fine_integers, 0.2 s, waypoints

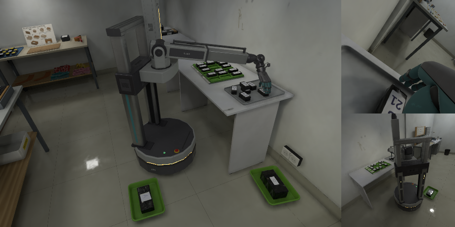R 826 176 772, -1 0 -100, 57 -82 0, 93, tips 15 -11 121, 21 105 118, 4 107 122, -13 108 119, -28 103 97. Base. Camera 701 -1399 1587, -33 75 -57, 93 35 -8
82637,17615,77213,-29961,-9340,74,9310,1510,-1143,12105,2143,10515,11841,404,10699,12187,-1280,10752,11851,-2846,10319,9713,0,0,0

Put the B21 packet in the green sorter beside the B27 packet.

82637,17615,75813,-29928,-9500,42,9238,1542,-1173,12112,2136,10556,11809,410,10721,12183,-1273,10747,11854,-2841,10309,9682,25,16,0
